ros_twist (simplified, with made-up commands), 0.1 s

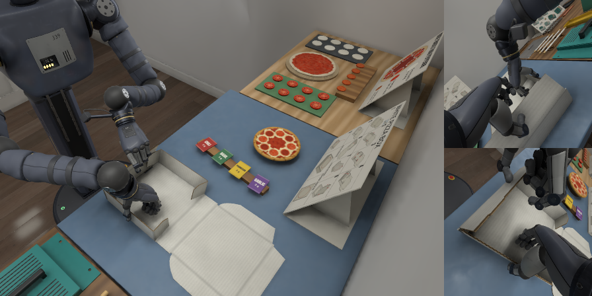R 621 -116 27, 1 -32 -95, -4 95 -32, 46, tips 15 17 125, 20 78 125, 4 78 125, -13 78 122, -27 80 109. L 537 -39 97, 26 -10 -96, -90 34 -28, 29, tips 17 -16 107, 16 -78 108, 6 -43 75, -10 -40 66, -22 -39 60. Base. Camera 1118 -333 821, -44 54 -72, 75 66 3

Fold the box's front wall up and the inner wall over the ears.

right_twist: {linear: {x: 0.000, y: 0.000, z: 0.000}, angular: {x: 0.00, y: 0.00, z: 0.00}}
right_gripper: {position: 0.053}
right_thumb: {thumb_x: 0.000, thumb_y: 0.000, thumb_z: 0.000}
right_index: {index_x: 0.000, index_y: 0.000, index_z: 0.000}
right_middle: {middle_x: 0.000, middle_y: 0.000, middle_z: 0.000}
right_ring: {ring_x: 0.000, ring_y: 0.000, ring_z: 0.000}
right_little: {little_x: 0.000, little_y: 0.000, little_z: 0.000}
left_twist: {linear: {x: 0.021, y: 0.059, z: -0.043}, angular: {x: 0.07, y: 0.09, z: -1.11}}
left_gripper: {position: 0.028}
left_thumb: {thumb_x: 0.000, thumb_y: 0.000, thumb_z: 0.000}
left_index: {index_x: 0.000, index_y: 0.000, index_z: 0.000}
left_middle: {middle_x: 0.000, middle_y: 0.000, middle_z: 0.000}
left_ring: {ring_x: 0.000, ring_y: 0.000, ring_z: 0.000}
left_little: {little_x: 0.000, little_y: 0.000, little_z: 0.000}
cmd_vel: {linear: {x: 0.000, y: 0.000}, angular: {z: 0.00}}
